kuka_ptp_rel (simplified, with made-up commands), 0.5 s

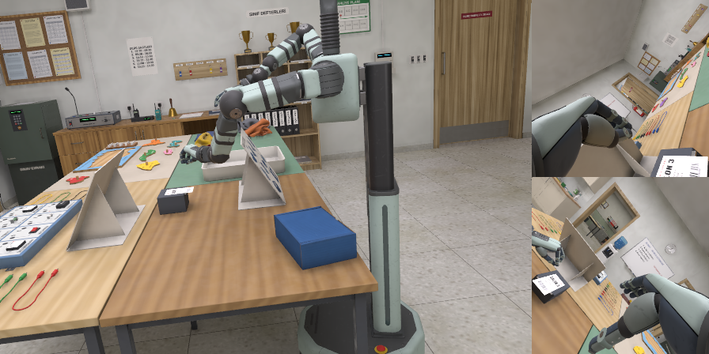R joints 158 49 12 128 6 20 -53, 523 -218 1158, 39 14 -91, 85 31 42, 81, tips 13 -11 103, 18 89 104, 3 89 106, -11 90 102. L joints 86 18 36 78 -44 33 -79, 648 17 984, 64 -38 -67, -58 34 -74, 0, tips 12 -35 104, 18 -43 106, 3 -42 105, -10 -42 102. Torso joints 834. Base. Camera 12 1593 1355, 19 -94 -27, -98 -17 -10

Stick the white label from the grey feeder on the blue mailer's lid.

R: PTP_REL {A1 0.10, A2 0.00, A3 -0.01, A4 -0.04, A5 0.06, A6 -0.11, A7 0.05}
R: GRIP(80.3)
L: PTP_REL {A1 -7.89, A2 0.44, A3 -1.82, A4 -3.93, A5 -7.52, A6 -1.35, A7 -4.40}
L: GRIP(35.6)
L: SET_thumb({thumb_x 0.0, thumb_y 20.9, thumb_z 1.3})
L: SET_index({index_x 0.3, index_y -22.2, index_z 0.1})
L: SET_middle({middle_x -0.2, middle_y -21.0, middle_z 0.1})
L: SET_ring({ring_x 0.3, ring_y -18.7, ring_z -0.4})
